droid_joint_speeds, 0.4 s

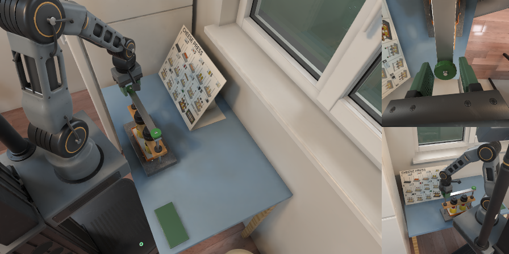R joints -23 9 131 0 39 118, 360 130 253, 0 0 -100, -100 7 0, 47. Torso joints 572. Base. Camera 44 -526 965, 42 41 -81, 73 -68 3

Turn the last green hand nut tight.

[0.00, -0.08, -0.02, 0.00, 0.10, 0.00, 0.50, 0.000, 0.000, 0.000, 0.000]
